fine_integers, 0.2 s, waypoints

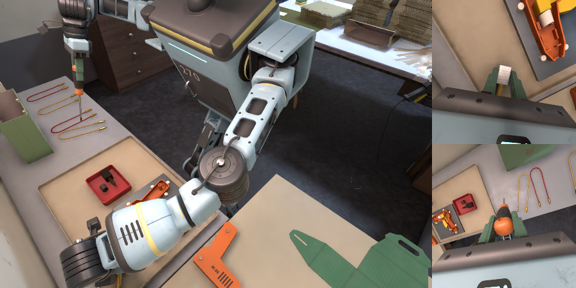R 391 -304 269, 34 7 -94, -13 -98 -12, 32. L 612 217 32, -22 -26 -94, -79 62 1, 26. Base. Camera 606 555 712, -50 -49 -71, -70 71 1
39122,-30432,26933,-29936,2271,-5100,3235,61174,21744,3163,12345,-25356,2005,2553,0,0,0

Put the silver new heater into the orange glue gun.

39134,-30463,26954,-29974,2229,-5093,83,61190,21767,3115,12360,-25355,2013,0,-12,-9,0
